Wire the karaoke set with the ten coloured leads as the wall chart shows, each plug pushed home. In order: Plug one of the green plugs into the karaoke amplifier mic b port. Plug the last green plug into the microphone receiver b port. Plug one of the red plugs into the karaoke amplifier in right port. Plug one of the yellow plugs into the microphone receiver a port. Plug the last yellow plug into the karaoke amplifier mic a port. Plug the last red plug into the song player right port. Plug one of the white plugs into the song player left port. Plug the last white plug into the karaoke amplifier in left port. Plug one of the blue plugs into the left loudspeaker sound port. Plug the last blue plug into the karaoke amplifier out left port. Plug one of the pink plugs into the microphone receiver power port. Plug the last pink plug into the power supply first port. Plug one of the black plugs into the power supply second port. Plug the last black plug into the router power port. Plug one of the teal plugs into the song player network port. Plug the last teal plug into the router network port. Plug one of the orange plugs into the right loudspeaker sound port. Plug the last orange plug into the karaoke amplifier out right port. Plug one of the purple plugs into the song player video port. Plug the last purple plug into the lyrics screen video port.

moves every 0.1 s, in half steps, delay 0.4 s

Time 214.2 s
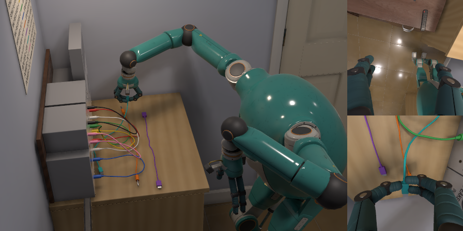C535 R450800699491598517401493488006t500486629i512507629m488512631e515737733 L542761519500600500468500595126t500575645i512426647m488426647e604725482

R576496395496498498500t500523482m500478486
R573500396493496501500t500520486i500485491m500481489
R576504395490496502500t500519487i500486492m500482490
R575508397490496502500m500483490e451518447
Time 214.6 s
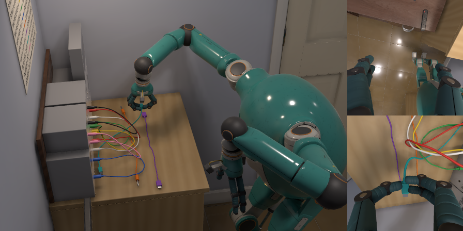C535 R467796677491598517401493488006t500486629i512507629m488512631e513736731 L542761519500600500468500595126t500575645i512426647m488426647e603725482

R575508397489494503500e448518432
R575508397489492503500e446520422
R576506395487492502500
R577502398487494502500
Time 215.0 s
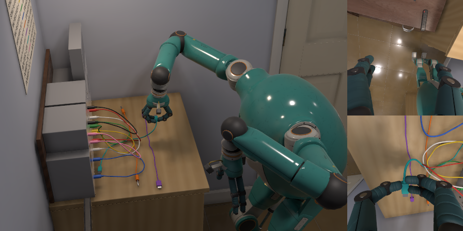C535 R483796655489599512401491486007t500486630i512508630m488512632e504740723 L542761519500600500468500595126t500575645i512426647m488426647e603725482

R578488403486494504500
R582470410486492504500
R578442426487492502500
R571418443487492502500
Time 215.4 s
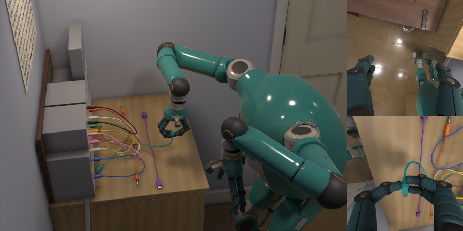C535 R499797633485599504403486481007t500486630i512508630m488512632e492744706 L542761519500600500468500595126t500575645i512426647m488426647e604725482

R561398462487492502500
R549388481489492503500t500520486i500485491m500482489
R539380491489492503500t500522484i500483490m500480488e522406493 Le500500500
R533380497490492502500t500524482i500482488m500478486e532396512
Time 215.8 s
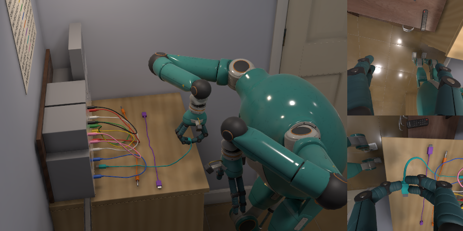C535 R516788615481598494405480477007t500486630i512508630m488512632e485743682 L542761519500600500468500595126t500575645i512426647m488426647e604725482

R526386498490494502500t500525480i500481487m500477485e532414517
R521398500490496502500e526440511
R513422498e524450510
R507442495497498501500t500522483i500483489m500479487e526452511
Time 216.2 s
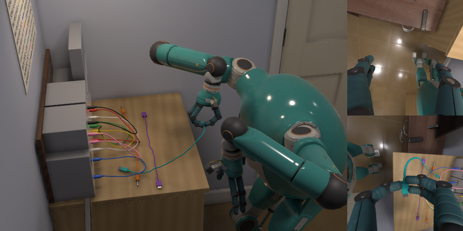C535 R526764611479596484407475474006t500486630i512507630m488512632e487726673 L542761519500600500468500595126t500575645i512426647m488426647e604725482

R505470496t500521485i500484490m500480488e515472510
R497492496
R477504483t500519487i500486492m500482490
R456508468
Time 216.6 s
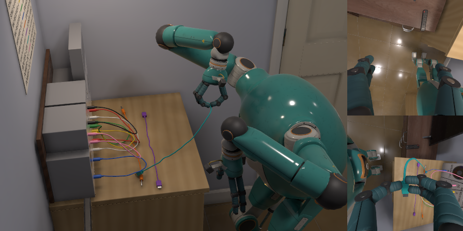C535 R530744610479595479408473473006t500487630i512507630m488512632e493710676 L542761519500600500468500595126t500575645i512426647m488426647e604725482

R434510449m500482489
R418512436499500502500
R406514430t500520485i500485490
R398516428t500522483i500483489m500480487
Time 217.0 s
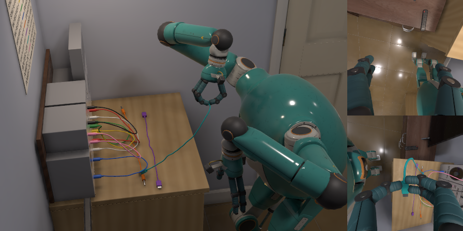C535 R527742608479595478408473472006t500486630i512508630m488512632e495708676 L542761519500600500468500595126t500575645i512426647m488426647e604725482

R392516431t500524481i500481487m500478485
R386514437t500525480m500477485
R379512452501494503500
R376510469501488503500e495518484
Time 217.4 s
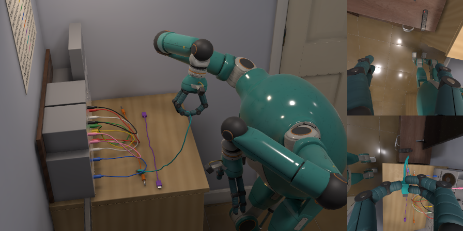C535 R510745594479595478408474472006t500486630i512507630m488512632e491714670 L542761519500600500468500595126t500575645i512426647m488426647e604725482

R377508498504478502500e496514500
R386504523505472503500
R429504523504482502500
R475500509
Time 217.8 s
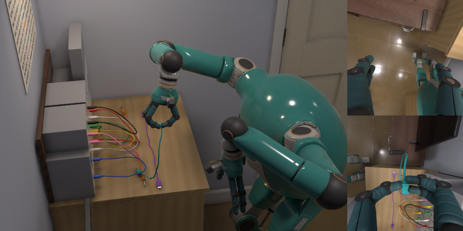C535 R485747581480596479409474469006t500486630i512507630m488512632e489720663 L542761519500600500468500595126t500575645i512426647m488426647e604725482

Rt500524481i500481488m500478485
Rt500521484i500484490m500480488
Rt500519486i500486491m500482489
hold
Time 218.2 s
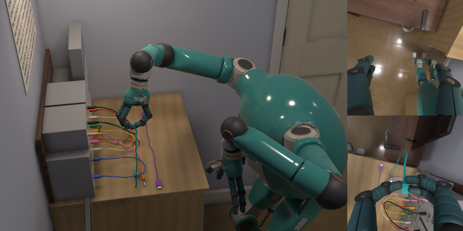C535 R466748584484596479414476455006t500486630i512507630m488512632e488723663 L542761519500600500468500595126t500575645i512426647m488426647e603725482

hold
R469502542504484500500
R436506586508468502500
R431512613511460501500
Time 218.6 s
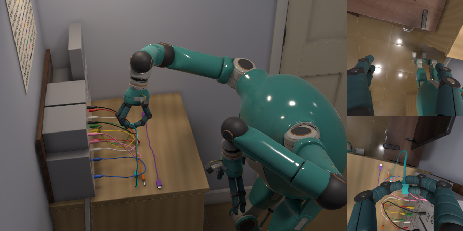C535 R466748584483596478414475455006t500486630i512507630m488512632e488723663 L542761519500600500468500595126t500575645i512426647m488426647e603725482

R446514619511458501500t500521485i500484490m500480488
R459516621512458504500t500523482i500482488m500479486e505512584
R468520621512458504500t500525479i500480486m500477484e511510585
R469524622511456506500t500525480e514512584
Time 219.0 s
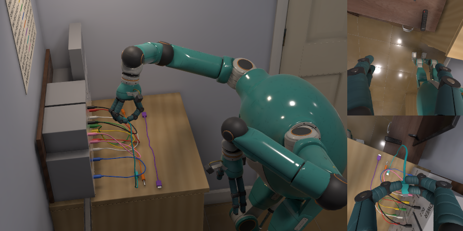C535 R458749595486597480422477442006t500486630i512507630m488512632e487725669 L542761519500600500468500595126t500575645i512426647m488426647e603725482

R471532623511456506500t500524481i500481487m500478485
R473534619511456506500
R471538618512456507500i500481488
R471544616511456508500t500521484i500484490m500480488
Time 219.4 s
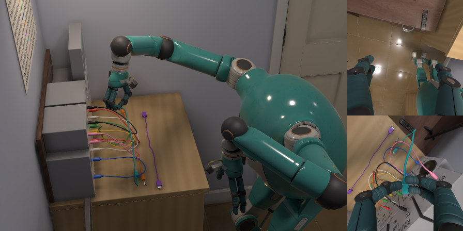C535 R449753622490598484445481419006t500486630i512507630m488512632e488728687 L542761519500600500468500595126t500575645i512426647m488426647e604725482

R470552613509458509500t500520486i500485491m500481489
R467560609507460508500t500519486i500486491m500482489e532516560
R464564603507464508500e529512552
R458572593507466508500
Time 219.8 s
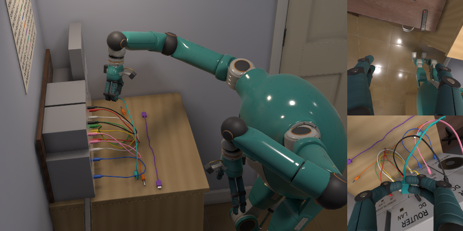C535 R442761648490599488475486404006t500486630i512507630m488512632e493732704 L542761519500600500468500595126t500575645i512426647m488426647e604725482

R454580582507468508500
R452578565505476507500
R454570548503484504500
R463556528t500521484i500484489m500480487
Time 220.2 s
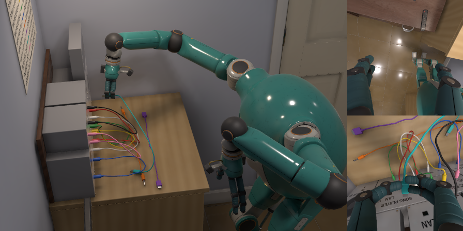C535 R435774671488599489505490401006t500486630i512507630m488512632e500736717 L542761519500600500468500595126t500575645i512426647m488426647e604725482

R471540512502498501500t500519486i500486491m500482489
R485518503
hold
R500500500
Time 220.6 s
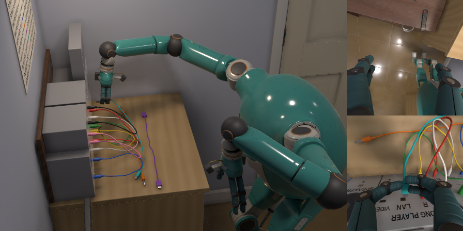C535 R424790683487599489521492403006t500486630i512507630m488512632e501742719 L542761519500600500468500595126t500575645i512426647m488426647e604725482

R500500500
hold
hold
hold
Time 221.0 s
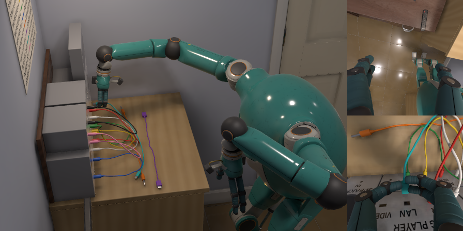C535 R422794684486598489521493403006t500486630i512507630m488512632e499745717 L542761519500600500468500595126t500575645i512426647m488426647e604725482

hold
R500498500
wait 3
R498498499499500502500
R495496497500500504500
R493496496501502507500
R493494496501502507500
R495494497501502507500
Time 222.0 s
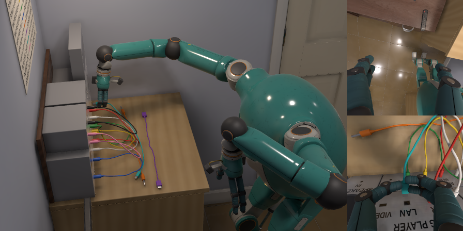C535 R422794684486598490521493402006t500486630i512507630m488512632e499745717 L542761519500600500468500595126t500575645i512426647m488426647e604725482

R493494496501502507500
R493496496501502507500
R493498496
R492500498501500503500
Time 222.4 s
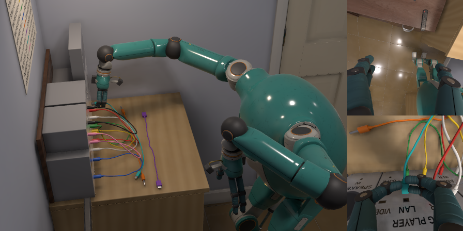C535 R420793683482598490520494402006t500486630i512507630m488512632e499744718 L542761519500600500468500595126t500575645i512426647m488426647e604725482

R490500497
R489500499
R489500499
R490498497t500521484i500484489m500480487
